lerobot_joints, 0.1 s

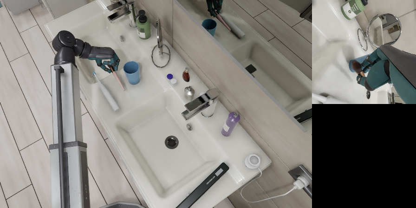R joints -13 103 254 132 101 -129, 766 21 94, -28 -28 -92, 57 -82 8, 13, tips 15 32 122, 24 60 122, 7 60 124, -8 28 64, -17 31 57. Torso joints 518. Camera 166 -280 985, 44 10 -89, 10 -99 -6
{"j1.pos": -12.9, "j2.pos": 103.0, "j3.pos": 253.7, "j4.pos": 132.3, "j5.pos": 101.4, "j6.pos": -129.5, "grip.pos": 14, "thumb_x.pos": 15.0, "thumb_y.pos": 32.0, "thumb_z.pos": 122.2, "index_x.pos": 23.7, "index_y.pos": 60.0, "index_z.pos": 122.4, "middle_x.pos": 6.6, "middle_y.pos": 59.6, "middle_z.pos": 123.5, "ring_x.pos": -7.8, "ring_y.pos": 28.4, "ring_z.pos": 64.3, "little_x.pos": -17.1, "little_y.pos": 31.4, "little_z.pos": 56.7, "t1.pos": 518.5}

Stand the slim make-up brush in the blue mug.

{"j1.pos": -12.0, "j2.pos": 105.9, "j3.pos": 236.9, "j4.pos": 135.7, "j5.pos": 97.9, "j6.pos": -124.6, "grip.pos": 0, "thumb_x.pos": 16.0, "thumb_y.pos": 42.4, "thumb_z.pos": 118.9, "index_x.pos": 23.4, "index_y.pos": 55.9, "index_z.pos": 121.3, "middle_x.pos": 6.1, "middle_y.pos": 53.3, "middle_z.pos": 121.1, "ring_x.pos": -7.9, "ring_y.pos": 28.4, "ring_z.pos": 63.0, "little_x.pos": -16.6, "little_y.pos": 31.5, "little_z.pos": 57.4, "t1.pos": 518.5}
